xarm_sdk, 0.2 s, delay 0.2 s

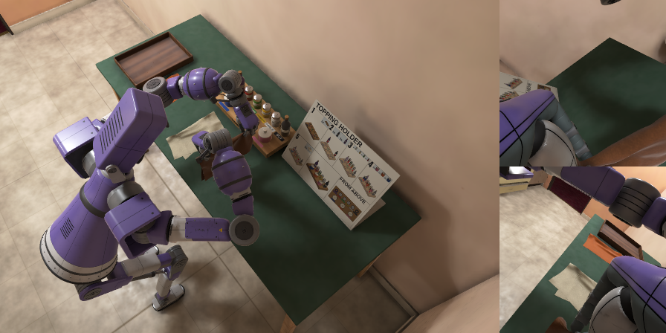R 404 -45 187, 1 1 -100, 0 100 1, 0, tips 15 27 124, 19 40 122, 6 45 63, -10 44 55. L 589 -68 178, 1 -1 -100, 0 100 -1, 1, tips 15 -27 124, 18 -41 122, 6 -45 63, -10 -43 56. Base. Camera 75 -771 1367, 31 42 -85, 79 -61 -1
right.set_servo_cartesian([404.3, -45.1, 187.4, 179.4, 0.5, -179.8])
right.set_gripper_position(3)
right.move_thumb(14.8, 27.2, 123.6)
right.move_index(18.5, 40.4, 121.7)
right.move_middle(6.3, 44.9, 62.6)
right.move_ring(-10.0, 43.6, 55.4)
left.set_servo_cartesian([589.2, -67.8, 177.8, -179.2, 0.3, -179.8])
left.set_gripper_position(11)
left.move_thumb(15.0, -26.9, 124.0)
left.move_index(18.4, -41.3, 121.9)
left.move_middle(6.3, -45.0, 63.0)
left.move_ring(-10.2, -42.9, 55.8)
base.move(0.0, 0.0, 0.0)

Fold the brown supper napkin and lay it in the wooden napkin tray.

right.set_servo_cartesian([404.5, -45.0, 187.2, 179.4, 0.4, -179.8])
right.set_gripper_position(0)
right.move_thumb(15.5, 33.6, 122.6)
right.move_index(19.1, 37.1, 119.9)
right.move_middle(6.3, 44.6, 62.7)
right.move_ring(-10.0, 43.7, 55.4)
left.set_servo_cartesian([589.6, -67.6, 177.5, -179.2, 0.3, -179.8])
left.set_gripper_position(0)
left.move_thumb(16.2, -33.6, 122.6)
left.move_index(19.5, -37.9, 120.6)
left.move_ring(-10.1, -43.0, 55.7)
base.move(3.2, 61.2, 0.0)
